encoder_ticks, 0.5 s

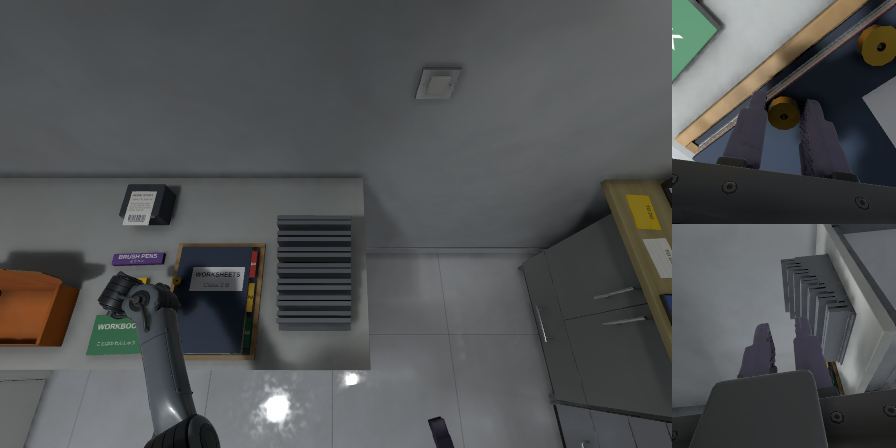R joints -44 35 -57 88 71 43 120, 108 -211 151, 97 25 -3, 0 -10 -99, 20. L joints 4 -3 30 84 42 -83 149, 359 448 44, 0 0 -100, 64 -76 0, 30. Torso joints 618. Base. Head 0 66. Camera 220 0 922, 41 0 -91, 0 -100 0
1550,2443,1402,3049,2858,2541,3418,20,2088,2009,2385,3000,2529,1101,3739,30,618,0,0,2048,2049,2797

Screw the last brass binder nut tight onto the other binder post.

1550,2443,1402,3049,2858,2541,3418,20,2084,2010,2383,3004,2513,1100,3720,0,618,0,0,2048,2048,2797
